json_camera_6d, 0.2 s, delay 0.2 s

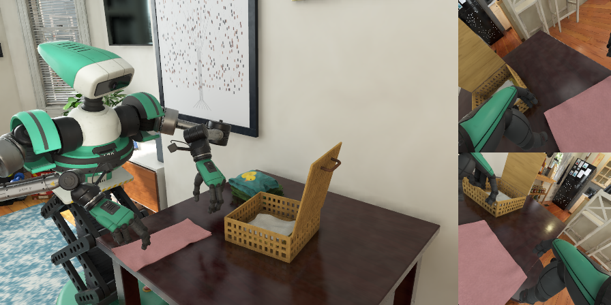R -264 237 962, 15 87 46, 92 5 -40, 80, tips 15 -1 125, 24 94 126, 7 94 125, -10 40 66, -21 39 59. L -77 161 1126, -17 92 35, -69 -37 63, 60, tips 15 -9 124, 24 -84 125, 6 -84 125, -10 -40 66, -21 -39 60. Camera 1352, -3 -95 -32
{"right": {"position": [-0.264, 0.237, 0.962], "rotation": [0.374, -0.482, 0.793, 0.915, 0.054, -0.399], "gripper": 0.080, "thumb": [0.015, -0.001, 0.125], "index": [0.024, 0.094, 0.126], "middle": [0.007, 0.094, 0.125], "ring": [-0.010, 0.040, 0.066], "little": [-0.021, 0.039, 0.059]}, "left": {"position": [-0.077, 0.161, 1.126], "rotation": [-0.707, 0.137, -0.694, -0.687, -0.369, 0.626], "gripper": 0.060, "thumb": [0.015, -0.009, 0.124], "index": [0.024, -0.084, 0.125], "middle": [0.006, -0.084, 0.125], "ring": [-0.010, -0.040, 0.066], "little": [-0.021, -0.039, 0.060]}}

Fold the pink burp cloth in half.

{"right": {"position": [-0.267, 0.237, 0.962], "rotation": [0.152, -0.512, 0.845, 0.957, -0.136, -0.255], "gripper": 0.080, "thumb": [0.015, -0.001, 0.125], "index": [0.024, 0.094, 0.126], "middle": [0.007, 0.094, 0.125], "ring": [-0.010, 0.040, 0.066], "little": [-0.021, 0.039, 0.059]}, "left": {"position": [-0.073, 0.148, 1.126], "rotation": [-0.696, 0.135, -0.705, -0.699, -0.350, 0.624], "gripper": 0.060, "thumb": [0.015, -0.009, 0.124], "index": [0.024, -0.084, 0.125], "middle": [0.006, -0.084, 0.125], "ring": [-0.010, -0.040, 0.066], "little": [-0.021, -0.039, 0.059]}}
